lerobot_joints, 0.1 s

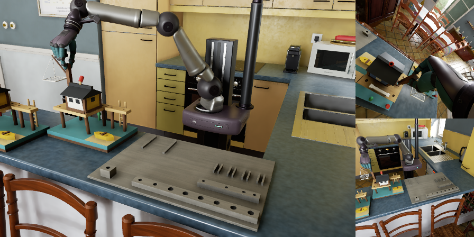R joints 48 37 -17 46 42 80 -61, 489 -438 273, 0 0 -100, 100 2 0, 3, tips 15 34 124, 16 59 125, 6 45 63, -10 43 56, -22 42 51. Torso joints 644. Base. Camera 1315 393 496, -85 -37 -36, -41 91 3
{"j1.pos": 47.8, "j2.pos": 36.6, "j3.pos": -16.5, "j4.pos": 46.1, "j5.pos": 42.3, "j6.pos": 79.9, "j7.pos": -61.2, "grip.pos": 3, "thumb_x.pos": 15.1, "thumb_y.pos": 34.2, "thumb_z.pos": 123.7, "index_x.pos": 15.7, "index_y.pos": 59.3, "index_z.pos": 125.1, "middle_x.pos": 6.4, "middle_y.pos": 44.7, "middle_z.pos": 62.9, "ring_x.pos": -9.9, "ring_y.pos": 43.2, "ring_z.pos": 55.8, "little_x.pos": -21.8, "little_y.pos": 41.9, "little_z.pos": 51.0, "t1.pos": 643.5, "forward.pos": 0.0, "left.pos": 0.0, "turn_left.pos": 0.0}

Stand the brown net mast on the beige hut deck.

{"j1.pos": 47.5, "j2.pos": 36.0, "j3.pos": -16.7, "j4.pos": 47.7, "j5.pos": 42.3, "j6.pos": 78.2, "j7.pos": -61.2, "grip.pos": 0, "thumb_x.pos": 17.2, "thumb_y.pos": 49.8, "thumb_z.pos": 118.2, "index_x.pos": 18.6, "index_y.pos": 43.9, "index_z.pos": 119.3, "middle_x.pos": 6.3, "middle_y.pos": 44.2, "middle_z.pos": 63.5, "ring_x.pos": -10.1, "ring_y.pos": 43.4, "ring_z.pos": 55.7, "little_x.pos": -21.4, "little_y.pos": 41.9, "little_z.pos": 51.0, "t1.pos": 643.5, "forward.pos": 0.1, "left.pos": -0.1, "turn_left.pos": 0.0}
